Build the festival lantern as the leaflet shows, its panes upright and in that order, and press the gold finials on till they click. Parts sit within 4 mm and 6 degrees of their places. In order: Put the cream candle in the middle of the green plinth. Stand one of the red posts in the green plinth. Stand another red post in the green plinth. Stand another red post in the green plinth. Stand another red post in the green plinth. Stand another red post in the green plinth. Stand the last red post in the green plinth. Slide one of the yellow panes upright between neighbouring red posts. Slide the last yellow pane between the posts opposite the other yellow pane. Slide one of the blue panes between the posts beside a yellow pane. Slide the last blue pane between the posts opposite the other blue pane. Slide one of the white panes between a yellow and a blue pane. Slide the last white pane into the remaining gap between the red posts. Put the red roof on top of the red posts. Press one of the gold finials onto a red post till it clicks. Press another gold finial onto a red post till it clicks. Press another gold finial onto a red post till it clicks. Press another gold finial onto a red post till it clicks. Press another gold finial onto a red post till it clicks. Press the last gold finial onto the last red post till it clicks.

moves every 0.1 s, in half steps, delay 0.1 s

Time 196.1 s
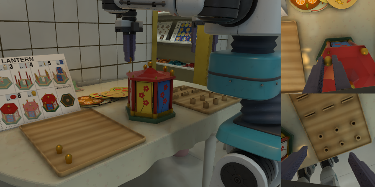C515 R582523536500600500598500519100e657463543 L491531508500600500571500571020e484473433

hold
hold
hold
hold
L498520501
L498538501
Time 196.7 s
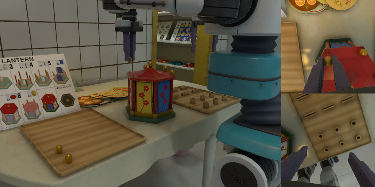C515 R582523536500600500598500519100e657463543 L490531509500600501571500571020e484472434

L498542501
L501534502
L500528500
L500522500
L500520500
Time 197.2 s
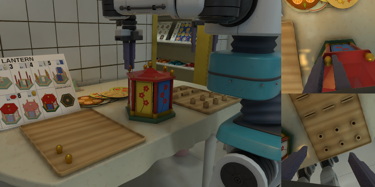C515 R582523536500600500598500519100e657463543 L490541509500600500570500571020e484477434

L500518500
L500516500
L499522498
L499524498
hold
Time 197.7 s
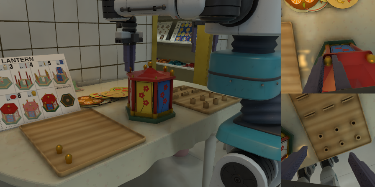C515 R583523536500600500598500519100e657463543 L490542509500600501570500571020e484479434

hold
L499510498
L499502498497500499516
L499500498
L500500500
hold
L500496500
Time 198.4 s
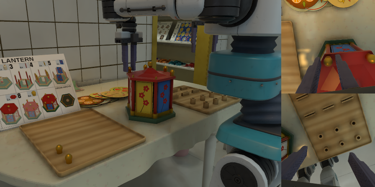C515 R582523536500600500598500519100e657463543 L490542509500600500570500571036e484479434

L500484500
L500470500
L500460500
L499458498e500472500
Re498496501 L494464489
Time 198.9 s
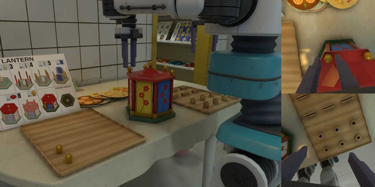C515 R582523536500600500598500519100e657463543 L490537509500600500570500571036e484476434

L486476473
L474496450e466500452
L460510429e455504431
Re500504500 L456528416e454514418
L453536415e459518415
